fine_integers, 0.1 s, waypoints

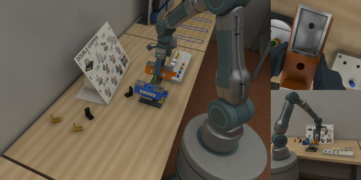R 447 -204 987, 0 0 -100, 22 -98 0, 43. Base. Camera 10 661 1695, 42 -61 -67, -81 -59 3
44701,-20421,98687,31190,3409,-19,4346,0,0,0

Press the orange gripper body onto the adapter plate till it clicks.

44766,-20279,98197,31191,3552,39,3362,-7,-11,-3
